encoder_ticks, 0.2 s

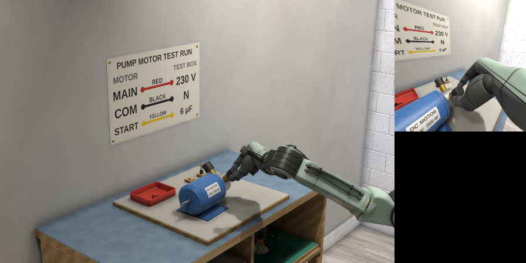R joints -23 4 115 -61 -82 96, 626 15 121, 69 -13 -71, 18 -92 35, 12, tips 19 34 148, 21 77 149, 8 53 90, -13 48 81. Torso joints 609. Base. Camera 37 1484 751, 42 -86 -30, -90 -44 0
1784,2089,3355,1356,1115,3144,12,19,34,148,21,77,149,8,53,90,-13,48,81,609,0,0,2048

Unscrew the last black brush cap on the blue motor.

1784,2089,3356,1355,1115,3144,0,17,52,143,24,59,144,7,53,90,-13,48,81,609,0,0,2048
